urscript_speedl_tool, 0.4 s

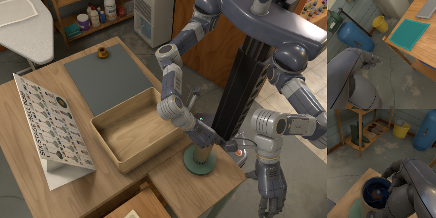R 208 908 530, 28 90 32, 76 0 -65, 46, tips 15 5 125, 15 89 125, 6 44 74, -10 40 66, -21 39 60. L 305 796 273, 0 100 1, -21 0 98, 96, tips 15 12 123, 21 -106 124, 4 -106 125, -13 -107 122, -28 -104 102. Base. Camera 1126, 4 81 58, 100 -5 0

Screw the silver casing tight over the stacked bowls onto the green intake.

speedl(in_tool([0.000, 0.000, 0.000, 0.00, 0.00, 0.00]), a=5) # right
rq_move(184) # right
set_thumb([0.000, 0.001, 0.000]) # right
set_index([-0.001, -0.009, 0.000]) # right
set_middle([0.000, 0.000, 0.000]) # right
set_ring([0.000, 0.000, 0.000]) # right
set_little([0.000, 0.000, 0.000]) # right
speedl(in_tool([0.000, 0.000, 0.000, 0.00, 0.00, 0.00]), a=5) # left
rq_move(0) # left
set_thumb([0.000, 0.000, 0.000]) # left
set_index([0.000, 0.000, 0.000]) # left
set_middle([0.000, 0.000, 0.000]) # left
set_ring([0.000, 0.000, 0.000]) # left
set_little([0.000, 0.000, 0.000]) # left
set_base([0.000, 0.000, 0.000])
